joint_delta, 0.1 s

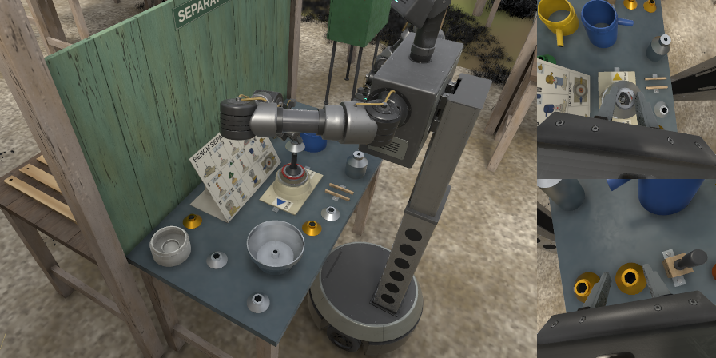R joints 70 76 -125 99 -22 21 -156, 319 -430 73, 4 58 -82, 100 -7 0, 56. L joints 95 36 -113 123 -38 4 -109, 400 86 266, -13 -56 -82, -97 23 0, 31. Torso joints 838. Base. Camera -134 1179 1194, 37 -62 -69, -86 -52 0

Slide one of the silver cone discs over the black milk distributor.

R464473499470536504502500 L458497488479515472457469 B500500500
